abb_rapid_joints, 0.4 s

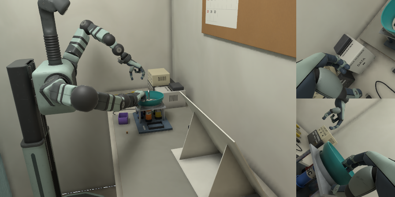R joints 117 65 42 134 -11 13 -97, 452 -84 138, 40 47 -78, 46 64 62, 35, tips 12 16 105, 20 63 106, 5 63 105, -9 34 56. L joints 152 38 46 126 57 0 -10, 469 189 196, 1 1 -100, -100 0 -1, 45, tips 12 -10 105, 20 -68 105, 6 -68 105, -9 -34 55. Torso joints 711. Base. Camera 288 -1310 620, 15 93 -35, 98 -18 -5
T_ROB_R: MoveAbsJ [116.6,64.6,42.3,133.8,-11.2,12.6,-96.9], vmax, fine, tool0;
T_ROB_R: g_MoveTo 34.7;
T_ROB_R: Set_thumb [12.5,15.6,104.6];
T_ROB_R: Set_index [19.9,62.6,105.7];
T_ROB_R: Set_middle [5.2,63.1,105.2];
T_ROB_R: Set_ring [-8.6,33.7,55.5];
T_ROB_L: MoveAbsJ [151.8,37.9,46.1,125.9,56.6,0.2,-9.6], vmax, fine, tool0;
T_ROB_L: g_MoveTo 44.8;
T_ROB_L: Set_thumb [12.2,-10.5,104.8];
T_ROB_L: Set_index [19.8,-68.0,105.2];
T_ROB_L: Set_middle [5.8,-67.7,105.2];
T_ROB_L: Set_ring [-8.5,-33.8,55.1];
Set_torso [711.4];
Set_base [0.0,0.0,0.0];

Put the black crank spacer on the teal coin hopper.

T_ROB_R: MoveAbsJ [126.1,69.4,42.9,137.0,-2.6,10.5,-90.5], vmax, fine, tool0;
T_ROB_R: Set_thumb [12.6,15.6,104.6];
T_ROB_R: Set_index [19.9,62.8,105.7];
T_ROB_R: Set_middle [5.2,63.1,105.6];
T_ROB_R: Set_ring [-8.6,33.8,55.0];
T_ROB_L: MoveAbsJ [151.7,37.9,46.1,125.9,56.6,0.2,-9.6], vmax, fine, tool0;
T_ROB_L: g_MoveTo 45.1;
T_ROB_L: Set_thumb [12.3,-10.6,104.8];
T_ROB_L: Set_index [19.8,-67.7,105.3];
T_ROB_L: Set_middle [5.7,-67.7,105.1];
T_ROB_L: Set_ring [-8.5,-33.7,55.0];
Set_base [0.0,0.1,0.0];
